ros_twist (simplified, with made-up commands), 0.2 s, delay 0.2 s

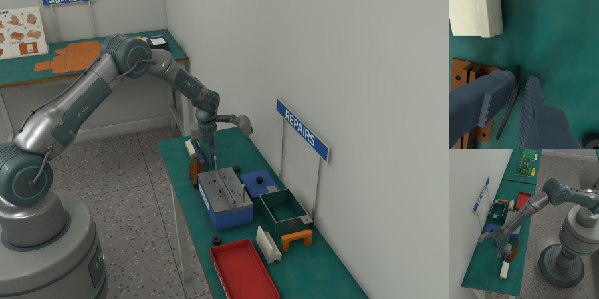R 521 434 19, 0 0 -100, 99 -14 0, 12. Base. Camera 438 -901 898, 9 84 -53, 99 -13 -3

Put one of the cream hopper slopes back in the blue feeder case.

twist: {linear: {x: 0.052, y: -0.010, z: 0.001}, angular: {x: -0.01, y: 0.01, z: 0.00}}
gripper: {position: 0.018}
cmd_vel: {linear: {x: 0.000, y: 0.000}, angular: {z: 0.00}}
